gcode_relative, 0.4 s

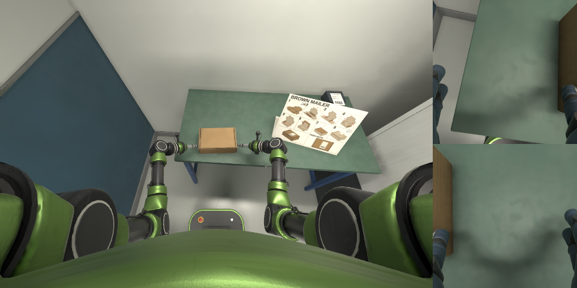R 556 -219 56, 50 6 -86, 3 -100 -5, 126, tips 0 -75 146, 12 74 147, -12 74 147. L 546 205 56, 50 -3 -86, 2 -100 5, 126, tips 0 75 146, 12 -74 147, -12 -74 147. Base. Head 0 62. Camera 98 0 937, 47 0 -88, 0 -100 0

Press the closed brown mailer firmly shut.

T1 G91 G1 X-0.2 Y8.3 Z-2.3
T2 G91 G1 X0.3 Y-8.3 Z-3.0
